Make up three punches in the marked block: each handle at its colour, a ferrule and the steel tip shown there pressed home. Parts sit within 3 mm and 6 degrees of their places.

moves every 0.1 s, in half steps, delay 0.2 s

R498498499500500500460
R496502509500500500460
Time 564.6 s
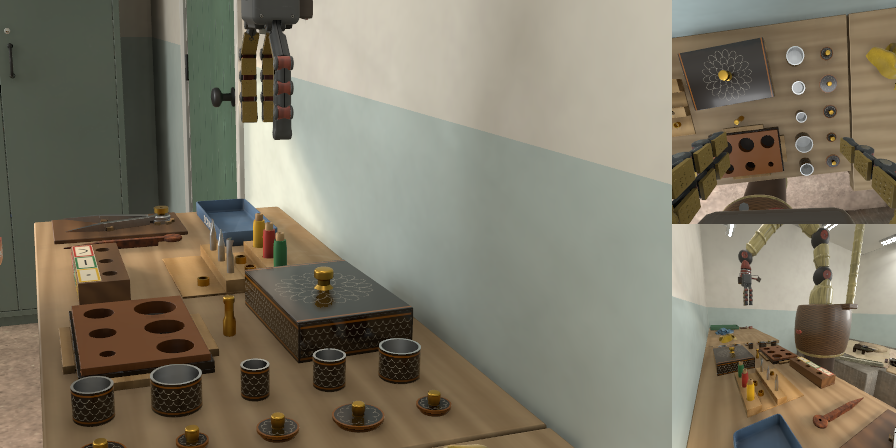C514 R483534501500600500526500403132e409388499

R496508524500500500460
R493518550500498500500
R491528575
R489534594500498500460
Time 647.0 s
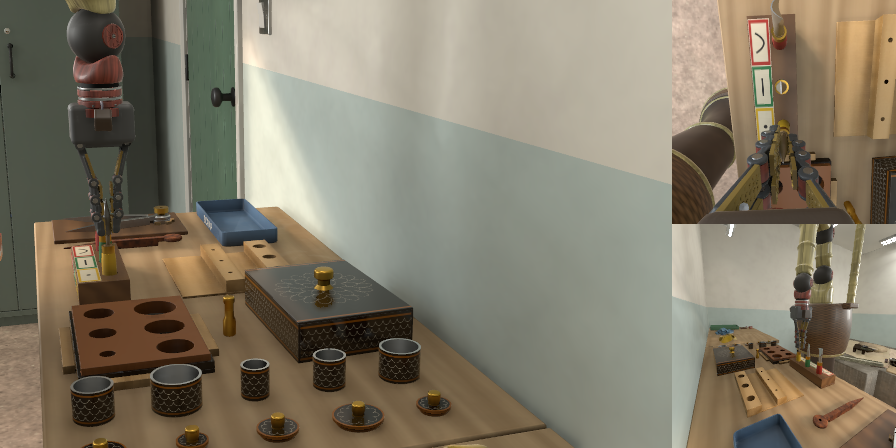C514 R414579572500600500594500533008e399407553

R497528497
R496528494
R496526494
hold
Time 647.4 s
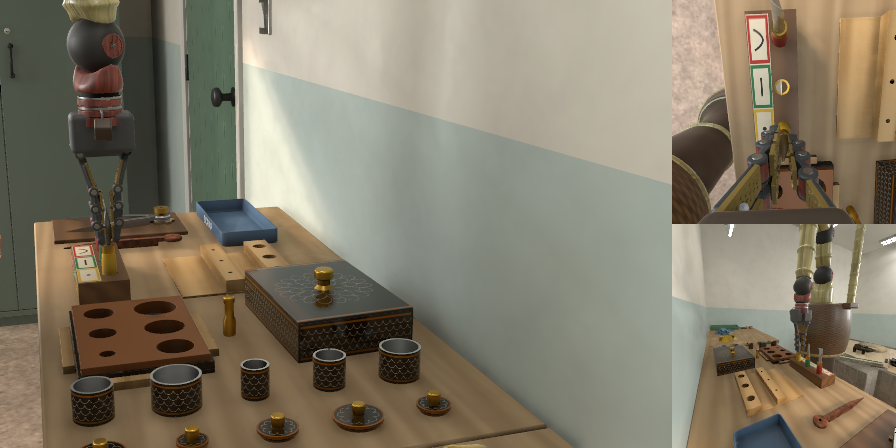C514 R414583572500600500594500533008e401410555

R497514497
R499502497
R499496497
R499490497
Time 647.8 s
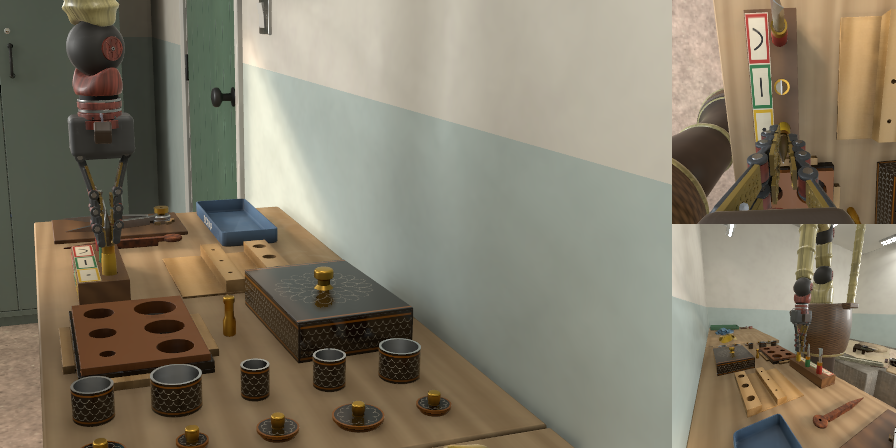C514 R414583572501600501594499533008e401411555

hold
hold
hold
hold
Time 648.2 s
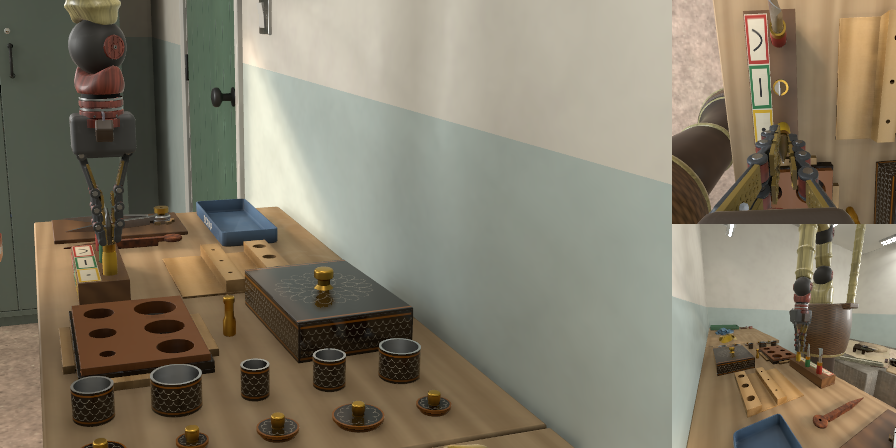C514 R415582572500600500594500533008e401410554

R499496497
R499498497500500500540
R499500497500500500540
R499502497500500500540
R499500497500500500540
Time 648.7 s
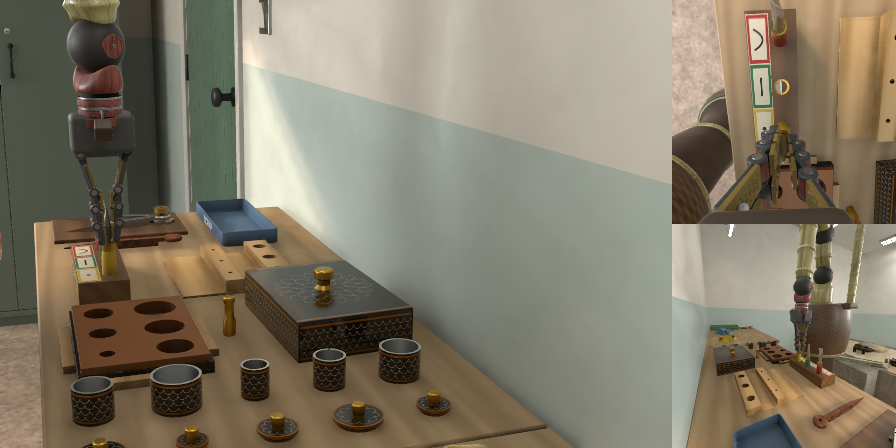C514 R415582571500600500594499533008e401410554

R499496497500500500540
R499494497500500500540
R497486497500500500540
R497470497500500500540
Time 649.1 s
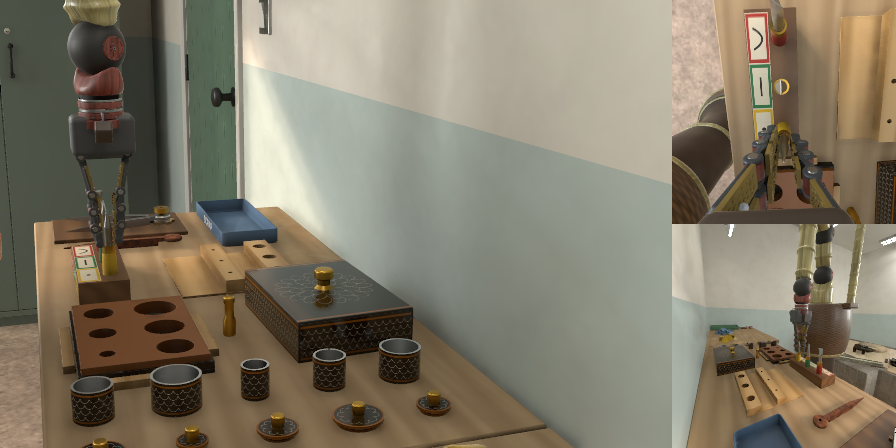C514 R415583571500600500594500533019e401410555

R498444499500500500540
R498418499500500500540
R497398497500500500540
R497388497500500500538
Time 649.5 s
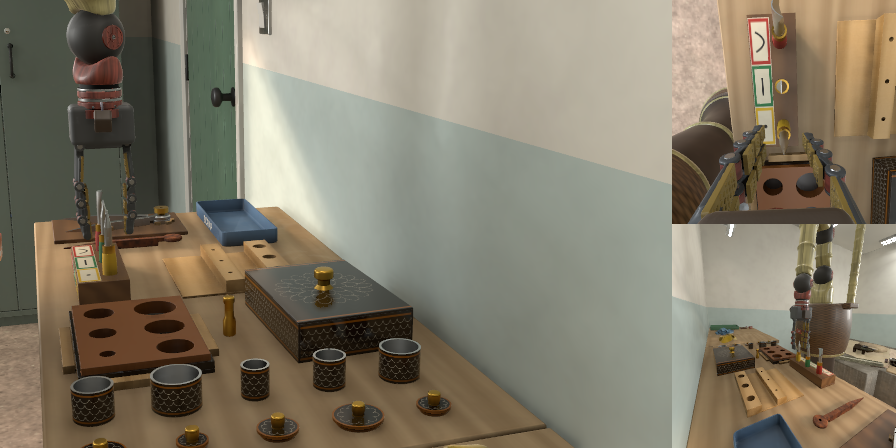C514 R415577571500600500594500533054e399406552

R488398492
R469420486
R454452481
R453478483
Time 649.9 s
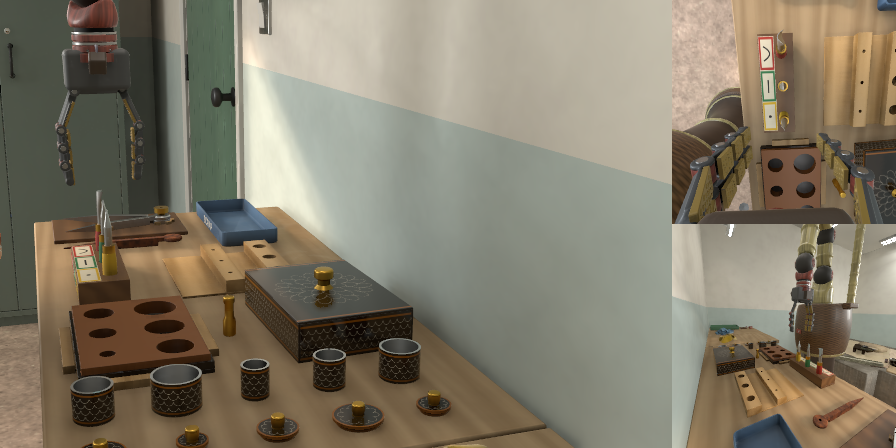C514 R414557571501600501594499533089e388390539

R464496486
hold
R497498497
hold
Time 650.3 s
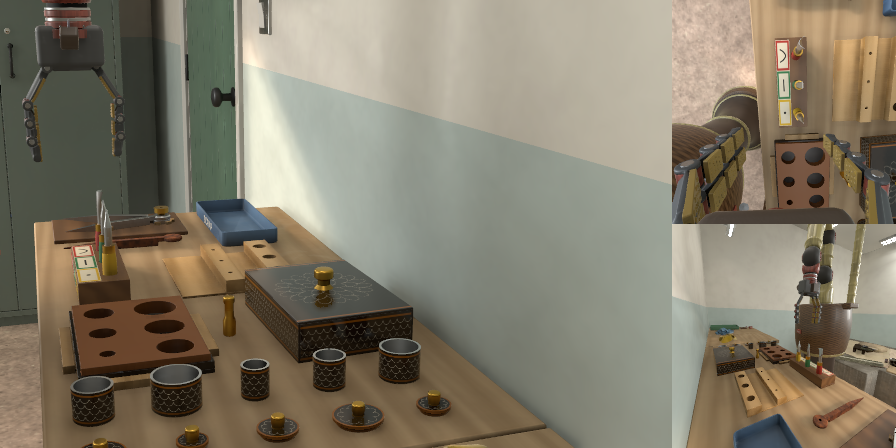C514 R405551568501600500594499533100e381385534

hold
hold
hold
hold
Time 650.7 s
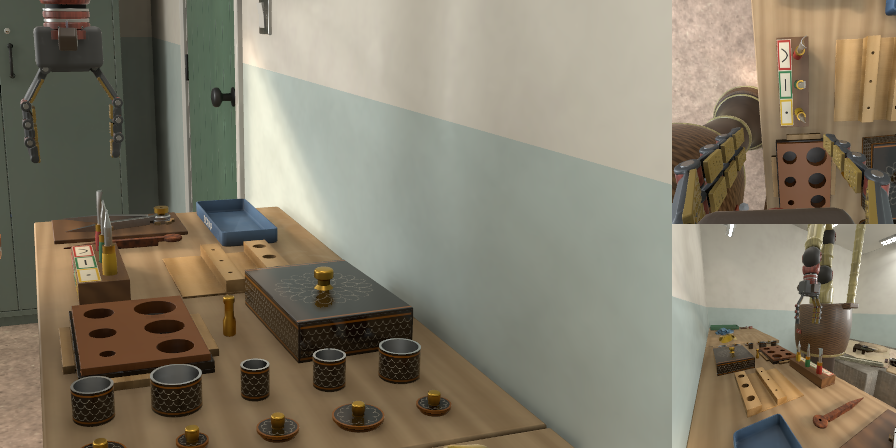C514 R405551568500600500594500533100e380385533

hold
hold
hold
hold
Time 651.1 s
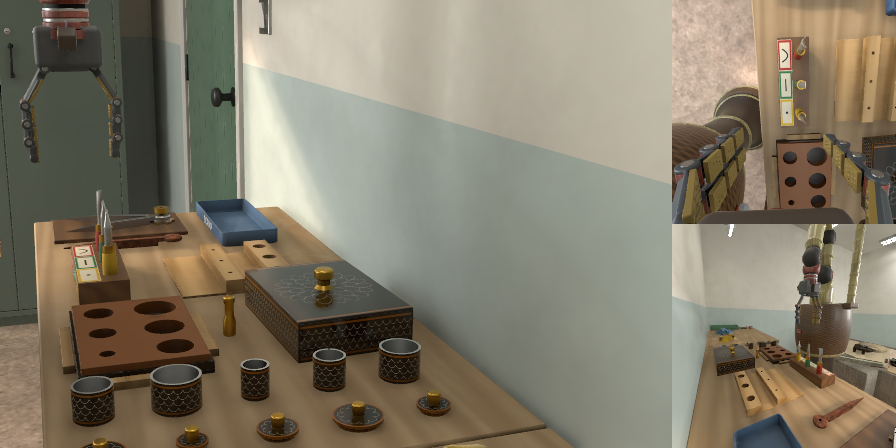C514 R405551568500600500594500533100e380385533

hold
hold
hold
hold
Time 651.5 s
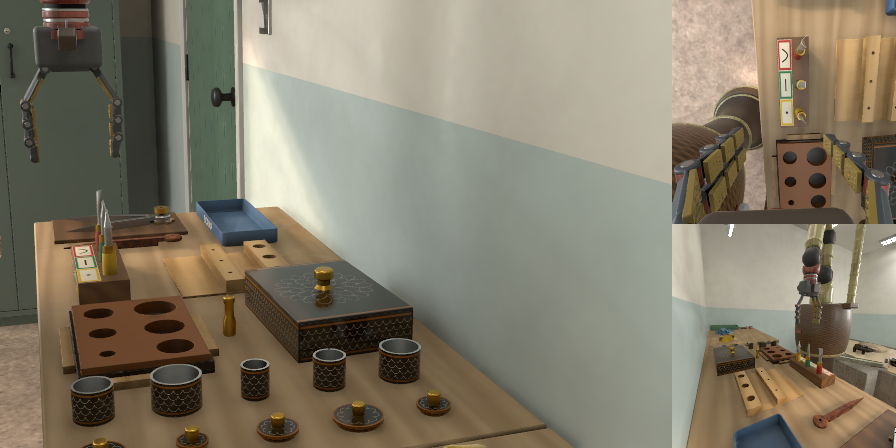C514 R405551568500600500594500533100e380385533

hold
hold
hold
hold
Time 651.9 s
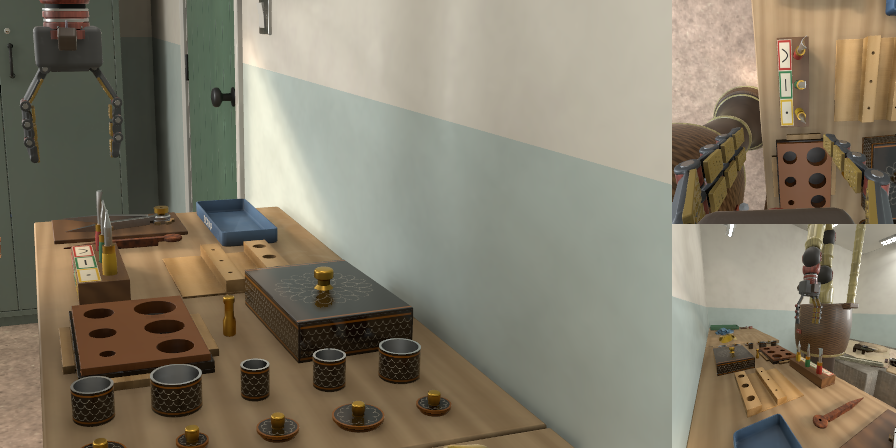C514 R405551568500600500594500533100e380385533

done
